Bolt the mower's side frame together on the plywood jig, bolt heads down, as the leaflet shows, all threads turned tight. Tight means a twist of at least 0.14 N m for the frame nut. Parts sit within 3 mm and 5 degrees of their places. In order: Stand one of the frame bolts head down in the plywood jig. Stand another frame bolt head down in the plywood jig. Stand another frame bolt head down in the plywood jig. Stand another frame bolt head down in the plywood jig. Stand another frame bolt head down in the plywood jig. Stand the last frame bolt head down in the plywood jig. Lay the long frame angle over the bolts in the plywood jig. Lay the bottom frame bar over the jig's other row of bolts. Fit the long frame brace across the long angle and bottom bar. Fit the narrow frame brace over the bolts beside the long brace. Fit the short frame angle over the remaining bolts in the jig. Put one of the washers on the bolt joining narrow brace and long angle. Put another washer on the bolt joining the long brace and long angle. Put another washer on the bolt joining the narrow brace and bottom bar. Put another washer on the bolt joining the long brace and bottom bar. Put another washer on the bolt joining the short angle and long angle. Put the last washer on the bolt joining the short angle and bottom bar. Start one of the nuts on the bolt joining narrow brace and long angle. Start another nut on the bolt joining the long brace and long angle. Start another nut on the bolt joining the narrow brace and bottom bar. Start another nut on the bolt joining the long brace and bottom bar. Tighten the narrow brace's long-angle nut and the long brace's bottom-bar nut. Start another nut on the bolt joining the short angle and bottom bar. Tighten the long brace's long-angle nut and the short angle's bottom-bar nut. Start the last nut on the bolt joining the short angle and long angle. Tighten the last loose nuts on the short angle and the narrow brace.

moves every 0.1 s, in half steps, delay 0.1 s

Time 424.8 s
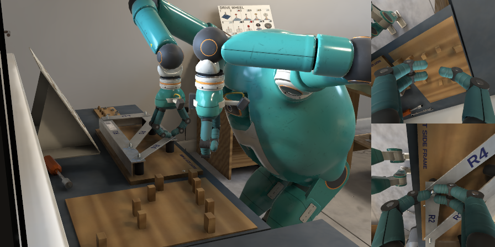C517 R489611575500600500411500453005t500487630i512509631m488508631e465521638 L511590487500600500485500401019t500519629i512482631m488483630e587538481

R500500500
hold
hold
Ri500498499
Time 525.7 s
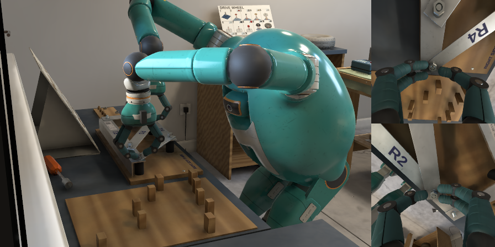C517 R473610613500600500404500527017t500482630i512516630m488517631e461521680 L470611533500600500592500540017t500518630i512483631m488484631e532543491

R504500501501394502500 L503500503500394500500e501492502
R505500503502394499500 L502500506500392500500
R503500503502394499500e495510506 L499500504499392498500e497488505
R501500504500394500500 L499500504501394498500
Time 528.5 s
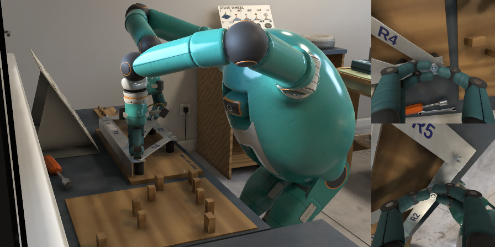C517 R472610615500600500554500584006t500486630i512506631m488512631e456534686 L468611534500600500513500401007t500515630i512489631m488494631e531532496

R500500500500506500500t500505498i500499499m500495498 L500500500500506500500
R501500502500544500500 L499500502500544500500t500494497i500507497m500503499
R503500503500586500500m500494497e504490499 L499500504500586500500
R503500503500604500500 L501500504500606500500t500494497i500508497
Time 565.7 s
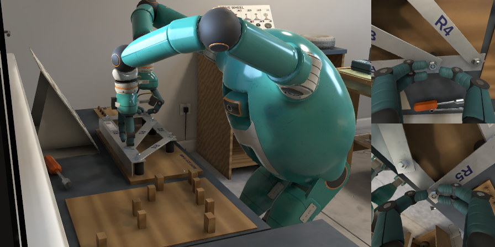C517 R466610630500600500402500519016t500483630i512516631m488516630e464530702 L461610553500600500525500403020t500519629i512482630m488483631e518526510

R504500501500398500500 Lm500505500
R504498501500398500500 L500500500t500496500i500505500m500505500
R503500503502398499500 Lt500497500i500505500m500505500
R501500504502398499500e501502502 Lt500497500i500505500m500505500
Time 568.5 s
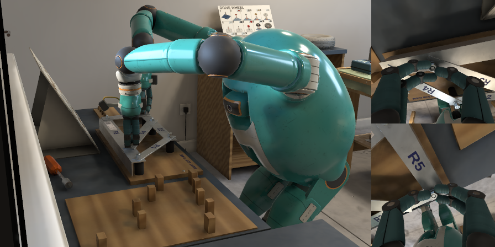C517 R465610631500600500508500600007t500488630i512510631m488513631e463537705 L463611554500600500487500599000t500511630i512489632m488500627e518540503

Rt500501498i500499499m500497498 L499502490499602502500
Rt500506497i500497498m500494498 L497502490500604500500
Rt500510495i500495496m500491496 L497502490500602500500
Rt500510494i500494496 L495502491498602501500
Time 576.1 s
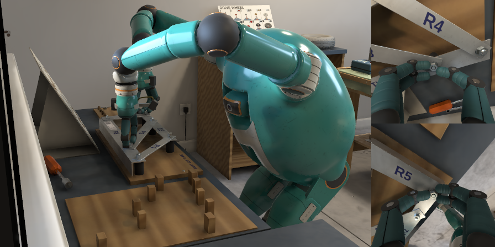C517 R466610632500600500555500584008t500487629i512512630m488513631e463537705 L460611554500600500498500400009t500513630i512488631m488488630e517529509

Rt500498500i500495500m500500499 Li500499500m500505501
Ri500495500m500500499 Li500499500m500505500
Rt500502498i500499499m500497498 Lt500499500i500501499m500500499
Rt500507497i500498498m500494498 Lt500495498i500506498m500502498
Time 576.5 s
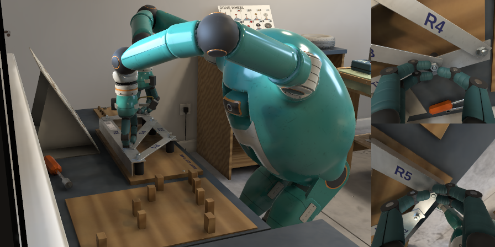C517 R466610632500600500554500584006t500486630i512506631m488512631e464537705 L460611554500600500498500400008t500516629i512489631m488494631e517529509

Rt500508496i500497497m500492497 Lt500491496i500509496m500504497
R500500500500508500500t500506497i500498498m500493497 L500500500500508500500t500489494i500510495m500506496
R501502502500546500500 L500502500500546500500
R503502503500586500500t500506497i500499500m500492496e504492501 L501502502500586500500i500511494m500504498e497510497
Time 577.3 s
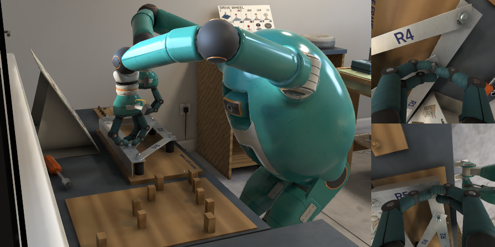C517 R466610632500600500599500514002t500488629i512503628m488512631e464536706 L461611555500600500424500435001t500513629i512489631m488500626e517532508

R506502498500610500500t500510494m500488494 L502502501501608502500e500512494
R506502498498610501500i500498499 L502502501501608502500
R505502496498610501500 L504502501500610500500t500490495i500513494m500501501
R503502495500610500500e498492492 L504500499500608500500
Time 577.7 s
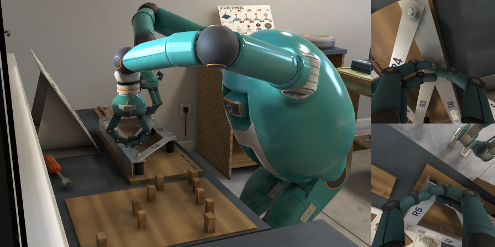C517 R467610632500600500577500436001t500489629i512500626m488512632e464535705 L462611555500600500401500511000t500512629i512489631m488500626e517535506

R503502495500610500500 L503500497501608502500
R503502495500608500500 L503502497501608502500e502510493
R500502494498608501500 L503502497500608500500
R500502494498610501500e500490492 L503502495500608500500
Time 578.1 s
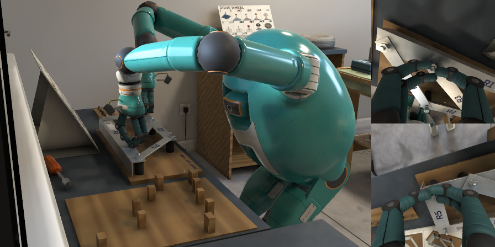C517 R468610632500600500506500400001t500489629i512500626m488512632e464533704 L463611555500600500440500580000t500512630i512489632m488501627e517538504

R498502494498610501500 L500502494500608500500
R498502494499610498500 L500502494500608500500e503506495
R496502495499610498500 L498502494501608502500
R496502495498610501500 L496502495499608502500
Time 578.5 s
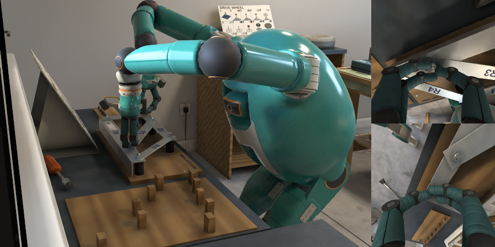C517 R468610631500600500430500428001t500489629i512500626m488513632e464532703 L463611554500600500517500599000t500512630i512489632m488501627e518541503

R494502495498610501500e501494496 L496502495498608501500
R495502497500610500500 L494502495500610500500
R493502498500610500500 L495502497500610500500
R494502500498610501500m500487493e504492499 L495502497501608502500e498506501
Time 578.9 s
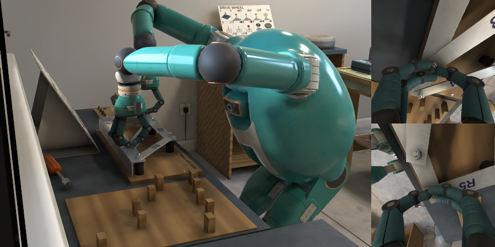C517 R467611630500600500400500503001t500489629i512500626m488513632e464531702 L463611553500600500584500555000t500512630i512489632m488501627e518543502

R494502500498610501500 L493502498501608502500
R494502502500610500500 L494502500501608502500
R495502504500610500500 L494502502500608500500
R497502503500604500500t500507496m500490495e503494503 L494502502500602500500t500493495i500511494m500501499e495506504
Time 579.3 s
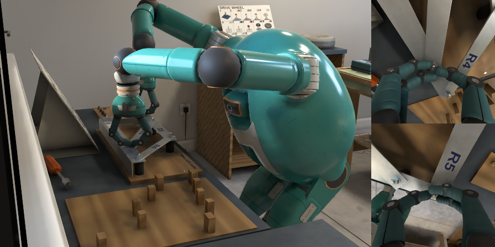C517 R466611630500600500435500576001t500489629i512500626m488513632e464530702 L462611553500600500597500477000t500512630i512489632m488501627e518546502

R497502503498564501500t500502499m500496499 L496502501500564500500t500498499i500504499m500501500
R498502501500524500500t500499500i500501500m500501500 L498502501500524500500t500501500i500499500m500499500
Rt500498500i500502500m500502500 Lt500502500i500498500m500497500
Rt500496500i500504500m500504500 Lt500504500i500497500m500496500
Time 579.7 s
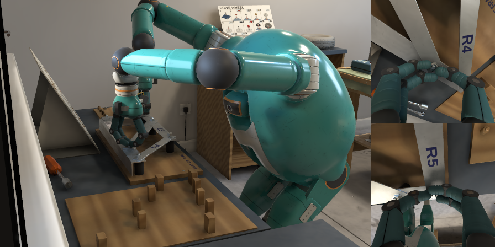C517 R465611631500600500469500595001t500488630i512500626m488513632e465529702 L461611553500600500581500441000t500512630i512489632m488501627e517547502

R500500500500498500500t500495500i500505500m500505500 Lt500505500i500496500m500495501
Rt500495500i500512502m500505499 Lt500506500i500494499m500487502
Rt500497500i500511503m500501499 Lt500502500i500497499m500487503
Rt500499500i500510503
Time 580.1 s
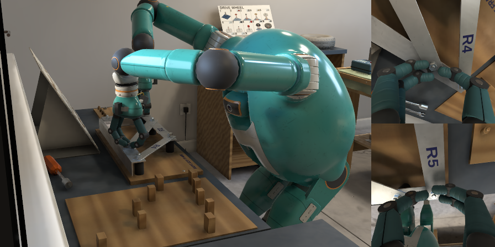C517 R465611631500600500469500595013t500483630i512508627m488518631e465529702 L461611553501600500581500441013t500518630i512484632m488492628e517547502

Ri500505503 Lt500499499i500501499
Ri500503502 Lm500497501
R500500500500492500500m500499500 L500500500500492500500
R502500499500454500500 L502500501500454500500
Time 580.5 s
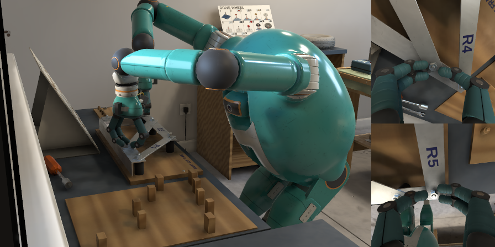C517 R465611631500600500468500595017t500482629i512515630m488517631e465529702 L461611553501600500581500442017t500518629i512483631m488485630e517547502

R501502498500416500500e498502499 L504500501500416500500
R503502497500396500500 L506498500500398500500
R503500497500394500500 L504498501500394500500
R504500499500394500500e499504498 L504502501500394500500e502488501
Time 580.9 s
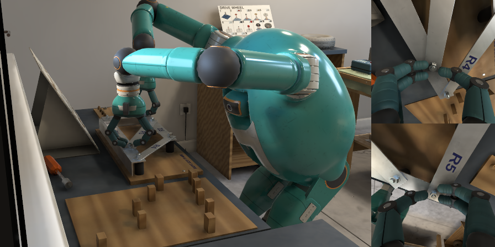C517 R466611630500600500418500558016t500483630i512516631m488516631e464530702 L462611553500600500600500500017t500518629i512484631m488484630e517545502

R504500499500392500500 L504500501499392498500
R506500500502392499500 L505500503499392498500
R504500501502394499500 L503500503500394500500
R502500501500392500500e501502502 L501500504500396500500e501486504
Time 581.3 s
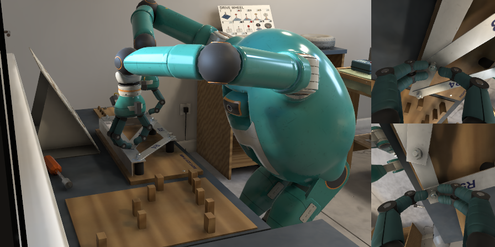C517 R467611630500600500402500480016t500483630i512516631m488516631e464531702 L463611553500600500569500573017t500518629i512484631m488484630e518543502

R503500503500392500500 L501500504500394500500
R503500503500394500500 L500500506500394500500
R503502503502392499500e499504504 L500500506499394498500
R501500504500392500500 L499500504499394498500
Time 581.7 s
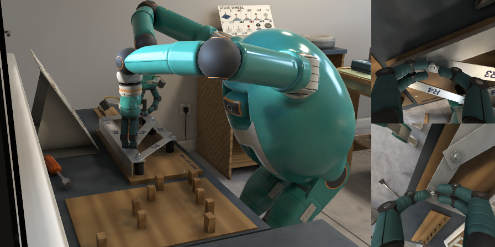C517 R468611631500600500446500416016t500483630i512516631m488516631e464533703 L463611554500600500496500600017t500518629i512484631m488484630e518541503

R501500504500392500500 L499500502500392500500e500484506
R500500506502394499500 L497500503500392500500
R497500505502394499500 L497500503500394500500
R497500505500394500500e504504505 L497500503500396500500e498486509
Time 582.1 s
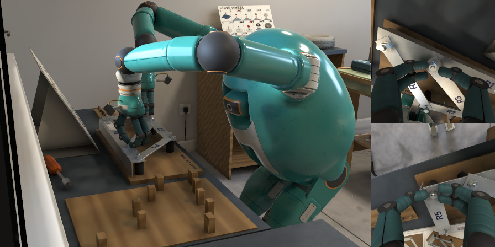C517 R468611632500600500525500403016t500483630i512516631m488516631e464534704 L462611555500600500425500566017t500518629i512484631m488484630e517538504

R497500503500392500500 L497500503500394500500
R497500503500392500500 L494500502502394499500
R496500501500392500500e501502502 L494500500501394498500
R496500501500392500500 L496500499499392498500
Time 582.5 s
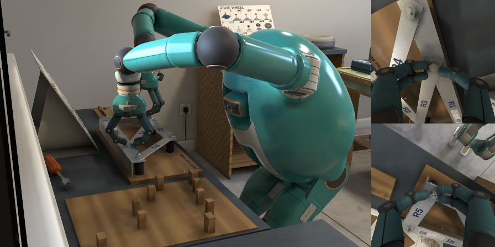C517 R467611632500600500587500451016t500483630i512516631m488516631e464535705 L462611555500600500400500492017t500518629i512484631m488484630e517536506

R496500499500394500500 L498500499500394500500e501478510
R496500499502392501500 L498500499500394500500
R496500499502392501500 L497498497499394498500
R496500499500392500500e501502502 L498500494499394498500
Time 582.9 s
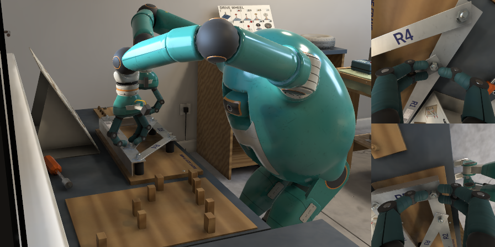C517 R466611632500600500598500520016t500483630i512516631m488516631e464536705 L461611555500600500429500430017t500518629i512484631m488484630e517532508

R497500497500400500500t500504500i500496500m500495500 L499500496500400500500t500496500i500504500m500504500
R499500498500438500500t500505500i500495500 L500500500500440500500t500495500i500505500m500505500
R500500500t500505500i500495500m500495500 L500500500500480500500i500505500m500505500
Rt500504500i500495500m500495500 Lt500501500i500505500m500505500
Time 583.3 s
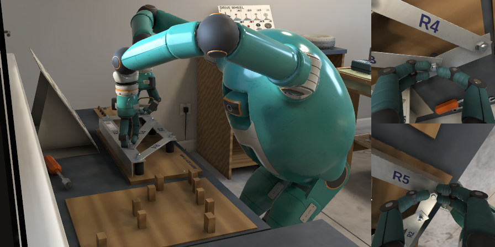C517 R466611632500600500564500577010t500486630i512512631m488513631e464537705 L461611554500600500488500401011t500515629i512487631m488487631e517529509

R500500500500500500500t500499500i500495500m500499500 Li500505500m500505500
R500500500i500495500m500500499 L500500500500500500500i500505500m500505500
Ri500495500 Li500499500m500505500
Rt500504498i500498499m500495498 Lt500498499i500502498m500501499
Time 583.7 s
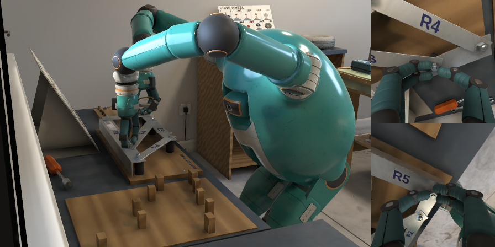C517 R466611632500600500563500577007t500486630i512507631m488512631e464537705 L461611554500600500489500401007t500516629i512491631m488493631e517529509

Rt500508496i500497497m500492497 Lt500494497i500505497m500502498
Rt500511494i500495495m500490495 Lt500490495i500508495m500505496
R500500500500508500500 L500500500500506500500t500490495i500509495
R501500502500544500500t500510494i500496498m500488494 L501502502500544500500t500493497i500508496m500503499
R503502503500584500500e502492501 L501502504500586500500t500496498i500507497m500499501
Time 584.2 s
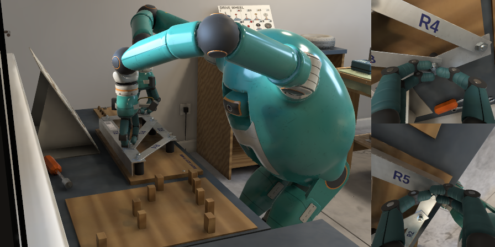C517 R465611632500600500565500576002t500488629i512502627m488512631e464537705 L460611554500600500487500401003t500514629i512489631m488497628e517529509

R505502503500604500500t500510494 L502502506500604500500i500508497
R504502501500608500500 L501502504500606500500t500495497i500508496m500499500
R504502501500608500500 L503502503501606502500t500494497i500509496m500501500e500512494
R506502500498608501500e503492497 L503502503501606502500t500493496i500510495m500502499
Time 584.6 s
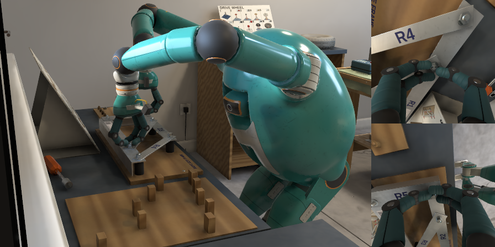C517 R466611632500600500599500515001t500489629i512500626m488513632e464536705 L461611555500600500426500433003t500514629i512489631m488497628e517533508

R506502498498608501500 L502502501500606500500t500492496i500511495m500503499
R505502496500606500500 L502502501500606500500t500491495i500512494m500503498
R503502497499606498500 L502502501501608502500
R503502495498608499500e500492494 L502502499501608502500m500501499e502510493
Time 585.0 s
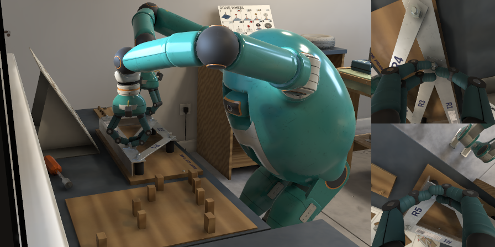C517 R467611632499600500579501439001t500489630i512500626m488513632e464535705 L462611555500600500400500506002t500513629i512489631m488499627e517536506

R503502495498610501500 L502502499500608500500
R502502493500606500500 L502502499500606500500
R500502494500606500500 L501502498502606501500
R498502494498608501500e500492492 L501502498502606501500e503512495
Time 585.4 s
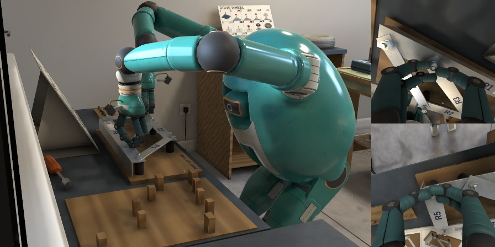C517 R468611632500600500520500402001t500489630i512500626m488513632e464533704 L463611555500600499429501570001t500513629i512489632m488500626e517539504

R498502494498608501500 L501502498500606500500
R496502495498608499500 L499502498500608500500
R496502495499606498500e498494494 L499502498500606500500e501510496
R494502495500606500500 L499502496501606502500
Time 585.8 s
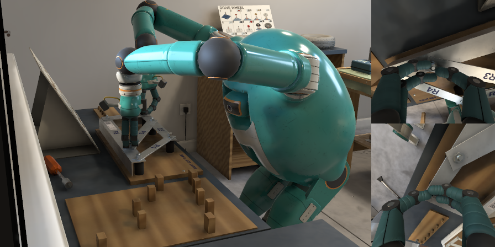C517 R468611631500600500434500425001t500489630i512500626m488513632e464533703 L463611554500600500511500599001t500512629i512489632m488500626e518541503

R494502495500608500500 L497502497500606500500
R493502498498608501500e501496498 L498502499500606500500e500508500
R494502500498608501500 L496502499500608500500
R494502500500608500500 L496502499500608500500
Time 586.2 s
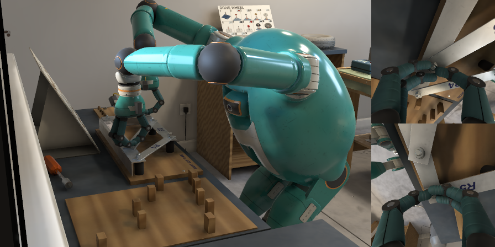C517 R467611630500600500400500496001t500489630i512500626m488513632e464531702 L463611553500600500579500561001t500512629i512489632m488500626e518543502

R494502502500606500500m500486492e501494498 L496502499500606500500
R494502502500606500500 L496502501500606500500
R495502504500608500500e504492501 L496502501500606500500i500513492e498506501
R497502503500602500500t500507496m500490495 L496502501500600500500t500494496i500510494
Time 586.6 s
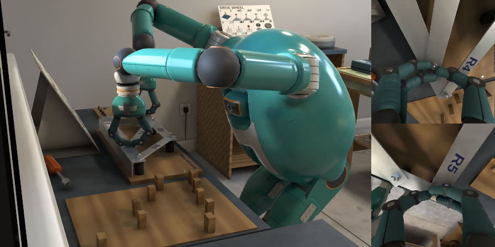C517 R466611630500600500428500569000t500489630i512500626m488513632e464530702 L462611553500600500599500486001t500512629i512489632m488500626e517546502

R499502502500562500500t500502499m500496499 L498502501500562500500t500498499i500504498
R498502501500524500500t500499500i500501500m500501500 L500502500500522500500t500501500i500499500m500499500
Rt500498500i500502500m500502500 Lt500502500i500498500m500498500
R500502500501498502500t500496500i500504500m500504500 Lt500504500i500496500m500496500
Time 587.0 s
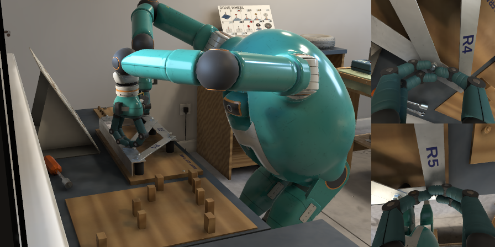C517 R465611631500600500469500595001t500489630i512500626m488513632e465529702 L461611553500600500581500441001t500513629i512488632m488500626e517547502

Rt500495500i500505500m500505500 Lt500505500i500495500m500495500
Rt500495500i500512503m500507500 Li500494499m500488502
Rt500497500i500511504m500503500 Lt500502500i500497499m500488503
Ri500510503m500499499 Li500500499m500490503
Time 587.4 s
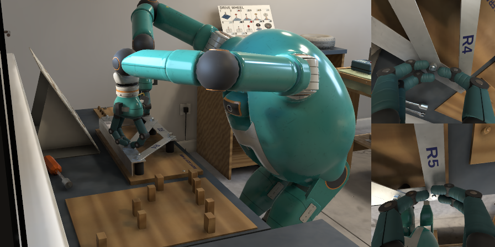C517 R465611631500600500469500595011t500484630i512506627m488517632e465529702 L461612553500600500581500441011t500517629i512484631m488495626e517547502

Lm500494503
Ri500503501
R500500500499492498500 L500500500500492500500
R502498499500456500500 L502500499500456500500
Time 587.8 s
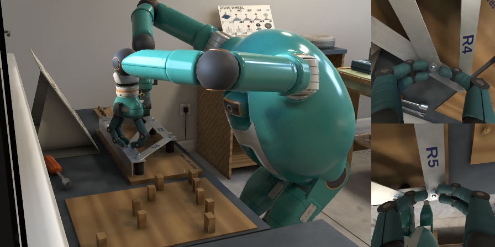C517 R465611631500600500469500595017t500482630i512515630m488517631e465529702 L461612553500600500581500442017t500518629i512483631m488485630e517547502

R502498499500418500500e500500500 L502500499500416500500e502490501
R503500497500400500500 L504498499499398498500
R503500497500398500500 L504498501499396498500
R504500499502396499500 L504502501500396500500
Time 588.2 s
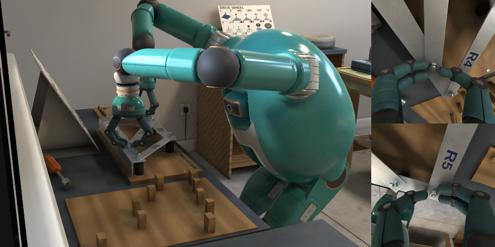C517 R466611630500600500425500567017t500482630i512516630m488517631e464530702 L462611553500600500600500490017t500518629i512483631m488484631e517545502

R504500499500396500500e499500498 L505502503500394500500e504486501
R504500499500396500500 L505500503502394499500
R504500501500396500500 L503498503500394500500
R505502503502396499500 L501500504500394500500
